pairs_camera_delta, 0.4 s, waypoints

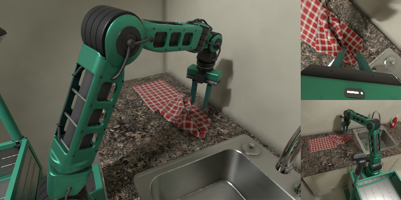R 217 15 801, 1 83 56, 80 33 -50, 46. Camera 1444, -5 -86 -51

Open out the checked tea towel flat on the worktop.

position x=-10 y=-42 z=+100 rotation rx=-3.5 ry=-10.5 rz=-9.4 grip=+4
